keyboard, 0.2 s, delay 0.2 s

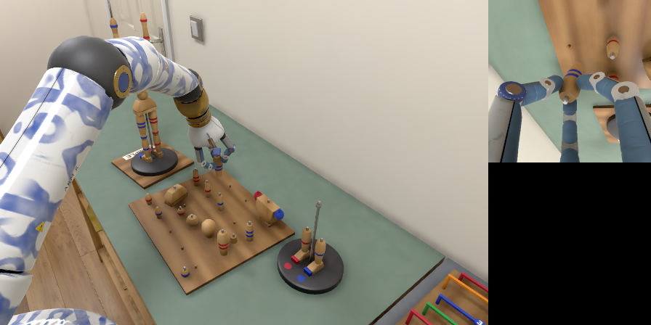R -77 521 783, 21 94 27, -97 17 16, 20, tips 0 -17 146, 16 9 145, -15 9 145. Base. Camera 624, 0 56 83, 100 1 0

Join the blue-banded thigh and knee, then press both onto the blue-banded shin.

> r4 s8 e8 x15
